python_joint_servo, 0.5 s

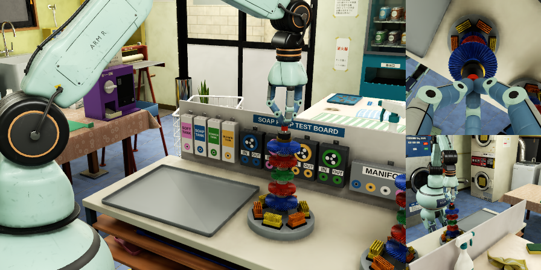R joints 27 33 75 4 67 56, 513 -261 1049, 0 0 -100, 9 -100 0, 0, tips 0 -8 147, 6 4 147, -7 4 147. Torso joints 290. Base. Camera -434 -653 1359, 78 53 -33, 56 -83 -2
arm.servo_j([0.473, 0.568, 1.310, 0.062, 1.161, 0.985])
arm.gripper.move(0.000)
arm.move_thumb(0.000, -0.008, 0.147)
arm.move_index(0.006, 0.004, 0.147)
arm.move_middle(-0.007, 0.004, 0.147)
torso.move(0.290)
base.move(0.000, 0.000, 0.000)

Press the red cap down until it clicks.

arm.servo_j([0.469, 0.596, 1.318, 0.062, 1.127, 0.986])
arm.move_thumb(0.000, -0.001, 0.144)
arm.move_index(-0.003, -0.001, 0.142)
arm.move_middle(0.003, -0.002, 0.142)
